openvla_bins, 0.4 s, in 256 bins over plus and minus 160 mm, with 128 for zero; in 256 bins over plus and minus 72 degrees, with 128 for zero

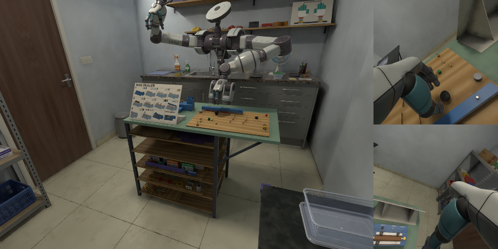R -247 -787 1527, 4 91 41, -62 34 -70, 119, tips 21 -14 152, 30 130 154, 6 130 155. L 245 -185 1497, 7 89 44, 47 -42 78, 42, tips 22 -27 153, 34 -89 155, 9 -89 155. Base. Camera 1395, -4 -91 -41

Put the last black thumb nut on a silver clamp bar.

128 128 128 128 128 128 255 128 128 128 128 128 128 128 128 128 203 148 98 126 125 127 90 128 128 128 128 128 128 128 128 128 128 128 128
